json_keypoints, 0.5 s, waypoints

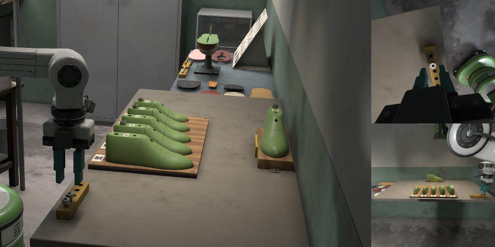R 794 36 76, 0 0 -100, -63 -78 0, 28. Base. Camera 1854 -397 566, -79 53 -31, 55 84 5
{"arm": {"points": [794.3, 35.6, 195.9, 809.1, 54.5, 75.9, 778.7, 17.1, 75.9]}, "base": [0.0, 0.0, 0.000]}

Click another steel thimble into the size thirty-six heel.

{"arm": {"points": [795.0, 35.6, 164.5, 801.0, 43.6, 44.5, 788.3, 27.9, 44.5]}}
